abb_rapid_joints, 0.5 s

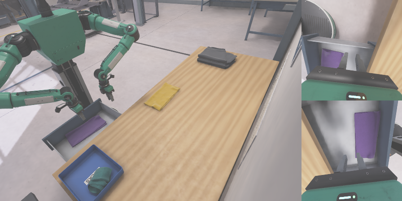R joints 67 54 -101 117 63 -69 -20, 451 -232 872, 2 5 -100, -100 0 -2, 30. L joints 81 16 -116 105 66 -66 8, 470 8 865, 11 1 -99, 99 0 11, 25. Torso joints 747. Base. Camera 1349 -467 1646, -52 53 -67, 77 63 -10
T_ROB_R: MoveAbsJ [67.4,53.5,-100.6,117.3,63.2,-68.7,-20.5], vmax, fine, tool0;
T_ROB_R: g_MoveTo 30.2;
T_ROB_L: MoveAbsJ [80.8,15.7,-116.5,104.7,65.7,-65.9,8.2], vmax, fine, tool0;
T_ROB_L: g_MoveTo 25.1;
Set_torso [747.5];
Set_base [0.0,0.0,0.0];

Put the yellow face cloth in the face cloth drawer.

T_ROB_R: MoveAbsJ [69.3,40.2,-97.3,111.9,60.9,-71.6,-13.1], vmax, fine, tool0;
T_ROB_L: MoveAbsJ [86.3,28.9,-118.4,107.8,67.3,-61.3,-2.6], vmax, fine, tool0;
T_ROB_L: g_MoveTo 30.0;
